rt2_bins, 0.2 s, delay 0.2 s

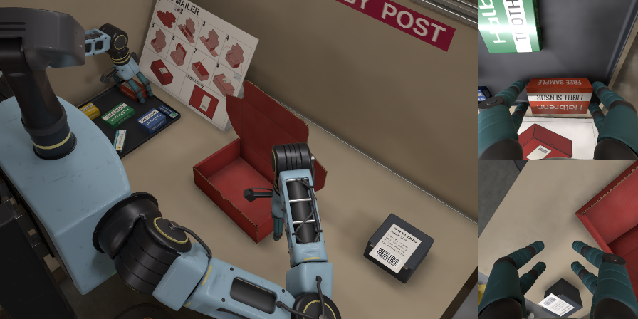R 403 -208 966, 0 -1 -100, 65 76 0, 40, tips 18 -28 131, 19 28 131, -19 28 131, -19 -28 131. L 480 555 825, 17 2 -99, -12 99 0, 98, tips 18 57 131, 19 -57 131, -19 -57 131, -19 57 131. Base. Camera -88 -618 1919, 43 49 -76, 75 -66 0

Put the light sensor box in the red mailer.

0 128 128 128 128 128 128 164 128 128 128 128 128 128 128 128 128 128 128 128 128 128 128 128 128 128 61 128 121 128 128 135 128 128 135 128 128 121 128 128 128 128
